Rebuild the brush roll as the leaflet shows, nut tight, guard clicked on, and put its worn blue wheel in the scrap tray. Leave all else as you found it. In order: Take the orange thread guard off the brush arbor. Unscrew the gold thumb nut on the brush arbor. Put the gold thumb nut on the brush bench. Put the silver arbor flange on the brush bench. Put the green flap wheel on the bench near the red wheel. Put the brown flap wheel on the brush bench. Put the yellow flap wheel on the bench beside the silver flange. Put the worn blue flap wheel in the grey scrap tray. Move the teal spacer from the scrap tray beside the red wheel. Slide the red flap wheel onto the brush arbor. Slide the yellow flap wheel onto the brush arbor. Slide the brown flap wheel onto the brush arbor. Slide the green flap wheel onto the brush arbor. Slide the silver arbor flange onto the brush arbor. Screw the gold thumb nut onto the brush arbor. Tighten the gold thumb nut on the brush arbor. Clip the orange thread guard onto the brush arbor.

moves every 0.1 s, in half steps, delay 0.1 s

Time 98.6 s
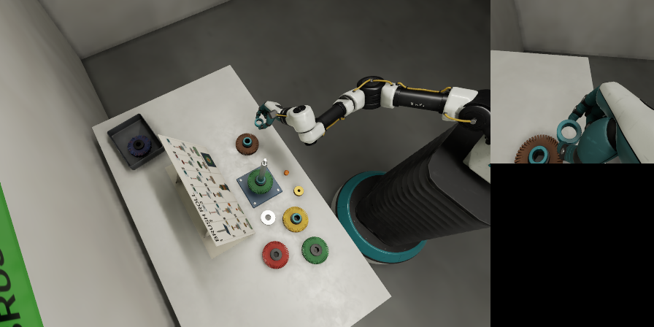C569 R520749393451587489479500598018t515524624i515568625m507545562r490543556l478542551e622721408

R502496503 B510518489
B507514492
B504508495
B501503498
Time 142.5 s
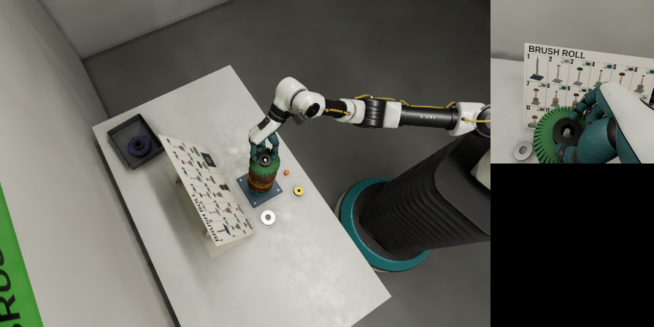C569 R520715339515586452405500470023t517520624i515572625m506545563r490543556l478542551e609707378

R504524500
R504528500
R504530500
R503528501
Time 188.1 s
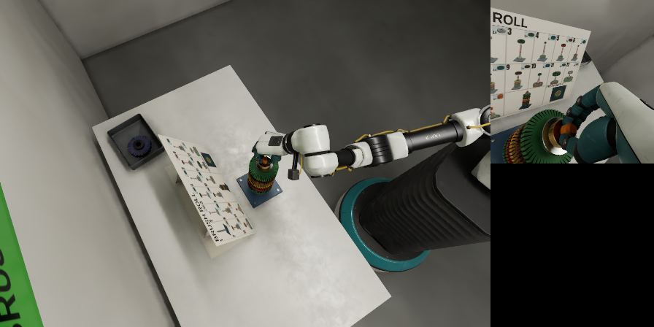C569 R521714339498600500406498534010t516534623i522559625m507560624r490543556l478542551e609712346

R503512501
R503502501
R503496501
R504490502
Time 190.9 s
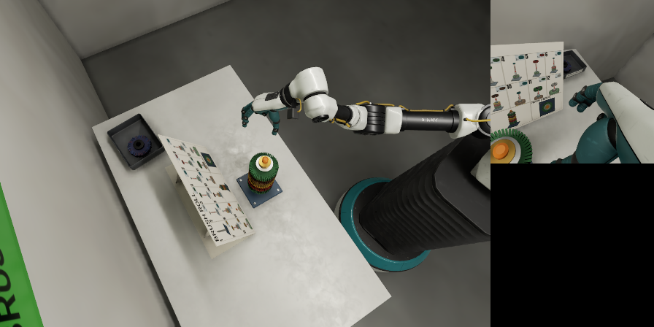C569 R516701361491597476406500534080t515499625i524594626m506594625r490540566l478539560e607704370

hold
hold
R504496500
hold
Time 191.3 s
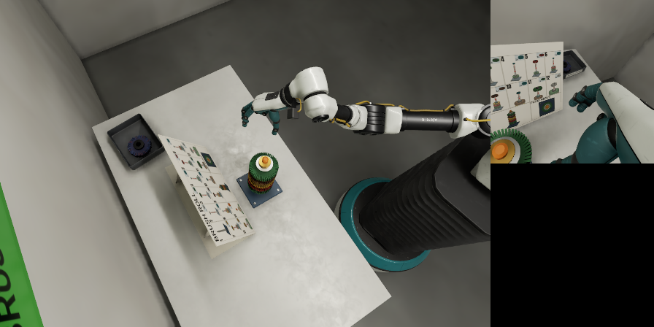C569 R516701361491597476406500534080t515499625i524594626m506594625r490540566l478539560e607704370

done
